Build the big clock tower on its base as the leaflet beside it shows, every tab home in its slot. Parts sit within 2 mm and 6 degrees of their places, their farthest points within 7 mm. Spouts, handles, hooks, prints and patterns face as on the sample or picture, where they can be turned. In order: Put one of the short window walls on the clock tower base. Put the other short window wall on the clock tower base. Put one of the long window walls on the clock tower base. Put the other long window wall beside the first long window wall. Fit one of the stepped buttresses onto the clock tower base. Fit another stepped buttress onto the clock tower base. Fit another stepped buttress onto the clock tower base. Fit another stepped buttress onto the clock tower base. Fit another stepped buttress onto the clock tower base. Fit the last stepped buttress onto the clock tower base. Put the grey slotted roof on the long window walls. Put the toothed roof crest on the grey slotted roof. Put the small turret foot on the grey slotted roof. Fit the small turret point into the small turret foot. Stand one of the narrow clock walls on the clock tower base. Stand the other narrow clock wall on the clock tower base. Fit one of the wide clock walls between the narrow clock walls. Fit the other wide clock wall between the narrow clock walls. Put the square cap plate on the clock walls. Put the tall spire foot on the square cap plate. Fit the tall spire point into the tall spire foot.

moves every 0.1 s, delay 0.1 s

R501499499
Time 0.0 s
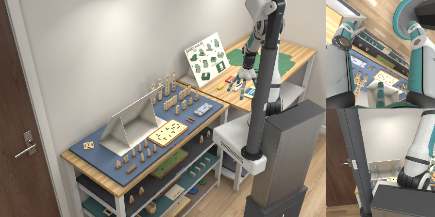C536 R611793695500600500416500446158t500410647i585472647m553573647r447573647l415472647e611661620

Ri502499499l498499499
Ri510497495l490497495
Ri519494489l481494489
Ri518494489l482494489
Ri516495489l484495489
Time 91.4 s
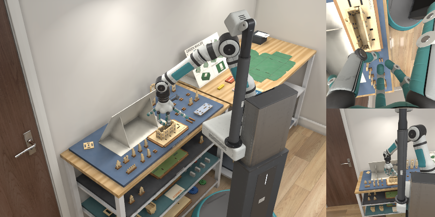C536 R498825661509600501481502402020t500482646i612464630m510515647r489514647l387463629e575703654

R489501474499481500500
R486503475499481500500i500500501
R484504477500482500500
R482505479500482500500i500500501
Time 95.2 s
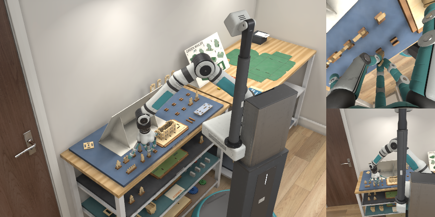C536 R473852634508599509576499435003t500491646i609464632m506508647r494508647l391464633e544723641

Ri494502505l506502505
Ri494502505l506502505
Ri494502504l506502504
R501498500i494502504
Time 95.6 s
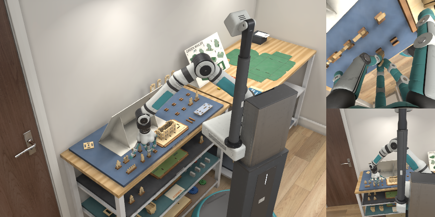C536 R473852634508599509576499435003t500491646i602466638m506508647r494508647l398467638e544723641

R501491500i494502504
R501485500500501500500i494502503l504501503
R502486501501506501500r510488490l506502503
R503489501501512501500t500513492i497501502l504501502
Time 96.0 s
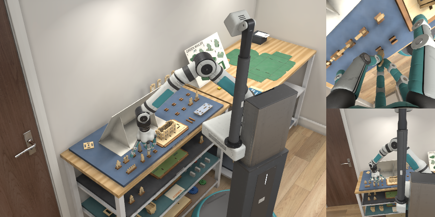C536 R473848634508599509575500434003t500491646i594469643m506508647r494508647l402468641e545722641

R505490502501515501500i496502502l501500500
R506490503501517502500l502501501
R508491504500518502500i498501501l503501502
R509492504500517501500i499500500
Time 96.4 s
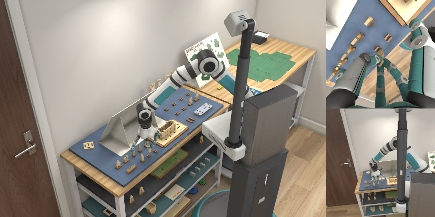C536 R475844635508599508557502418003t500491646i590471645m506508647r494508647l406470643e549719642

R508492504501517501500
R508493504501518501500
R509493505501518501500m492489492r510487490l499500499
R509493505501517501500
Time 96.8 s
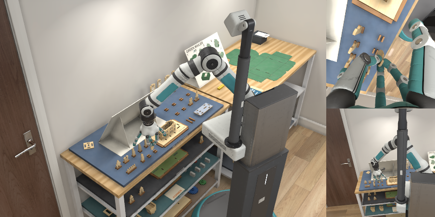C536 R478841636508599507532504405003t500491646i589471645m506508647r494508647l409470645e552716644

R509493505501517501500
R508493505501517501500m492490492l502500501
R509494505501517501500
R509494505501517501500
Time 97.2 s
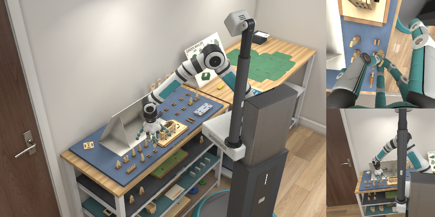C536 R482839639508599506506506400003t500491646i589471645m506508647r494508647l409470644e556713645

R508493506501518501500
R509494506501518501500
R508494506501517501500
R508494507501517500500
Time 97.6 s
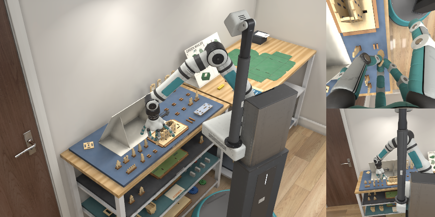C536 R485836641508600505478507403003t500491646i589471645m506508647r494508647l410470645e559710646

R508494508500517500500
R507494508501517501500
R507494508501518501500
R507494508501518501500
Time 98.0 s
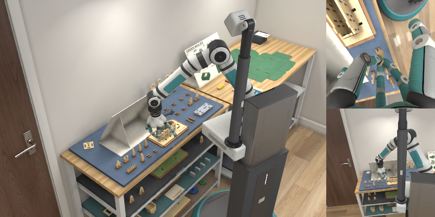C536 R488834645508600504453508412003t500491646i589471645m506508647r494508647l410470645e562709648

R506494508501517501500
R506495508501517500500
R506495509501517500500
R505495509501517501500
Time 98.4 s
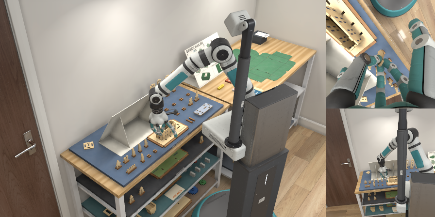C536 R490832648509600503431508428003t500491646i589471645m506508647r494508647l410470645e565707650

R505495509501518501500
R504495509501517500500m492491493r510487489
R503495509501515500500
R503496507501513500500
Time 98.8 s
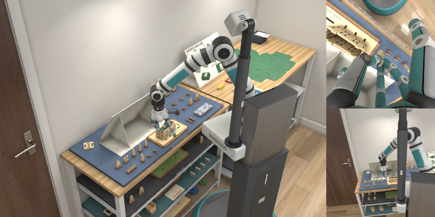C536 R491830652508600503415509449003t500491646i589471645m506508647r494508647l410470645e567706651

R503497504500507500500
hold
hold
R501500500
hold
